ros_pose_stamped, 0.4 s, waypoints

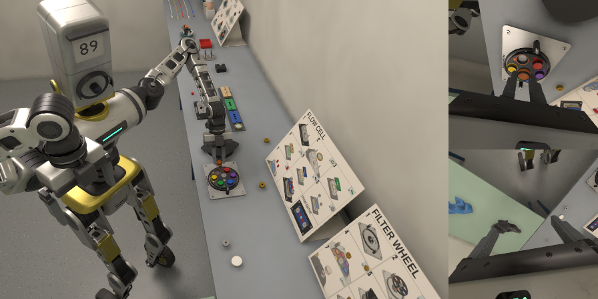R 327 -236 1313, 0 0 -100, 0 100 0, 110. L 281 332 930, 29 -28 -91, 69 72 0, 24. Base. Camera 769 -427 1833, -38 62 -68, 84 55 3
right_pose: {position: {x: 0.3270, y: -0.2364, z: 1.3127}, orientation: {x: 0.000, y: -1.000, z: -0.001, w: 0.001}}
right_gripper: {position: 0.1100}
left_pose: {position: {x: 0.2807, y: 0.3323, z: 0.9299}, orientation: {x: 0.366, y: 0.907, z: -0.079, w: 0.191}}
left_gripper: {position: 0.0241}
base: {forward: 0.0000, left: 0.0000, turn_left: 0.000}

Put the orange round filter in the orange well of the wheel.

right_pose: {position: {x: 0.3269, y: -0.2359, z: 1.3123}, orientation: {x: 0.000, y: -1.000, z: -0.001, w: 0.000}}
left_pose: {position: {x: 0.2775, y: 0.3254, z: 0.9068}, orientation: {x: 0.370, y: 0.905, z: -0.082, w: 0.191}}
left_gripper: {position: 0.0000}
base: {forward: 0.0001, left: 0.0001, turn_left: 0.000}
